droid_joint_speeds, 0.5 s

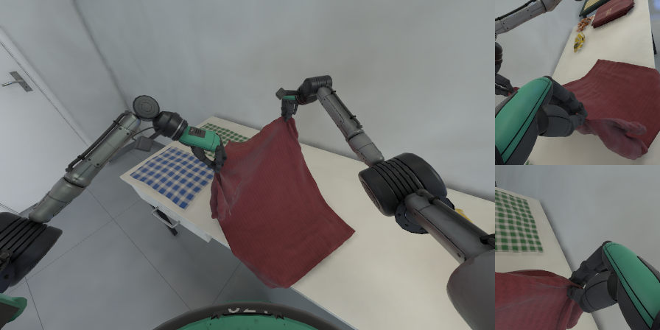R joints 65 14 -34 52 35 -58 3, 733 -158 1115, 20 4 -98, 95 23 21, 0, tips 14 32 124, 21 47 124, 3 48 126, -12 47 122, -28 49 109. L joints 44 41 -35 104 91 -82 -43, 436 94 1107, 1 -15 -99, -5 99 -15, 0, tips 14 -46 123, 22 -52 125, 4 -51 126, -12 -47 122, -27 -49 109. Torso joints 389. Base. Head 0 43. Camera 90 0 1452, 72 0 -69, 0 -100 0

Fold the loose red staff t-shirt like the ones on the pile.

[-0.02, -0.06, 0.09, -0.08, -0.06, 0.02, -0.07, 1.00, 0.000, 0.000, 0.000, 0.000, 0.000, 0.000, 0.000, 0.000, 0.000, 0.000, 0.000, 0.000, 0.000, 0.000, 0.000, -0.05, -0.04, 0.03, -0.03, -0.04, -0.03, -0.02, 1.00, 0.000, 0.000, 0.000, 0.000, 0.000, 0.000, 0.000, 0.000, 0.000, 0.000, 0.000, 0.000, 0.000, 0.000, 0.000, 0.090, 0.000, 0.000, 0.000, 0.00, 0.00]
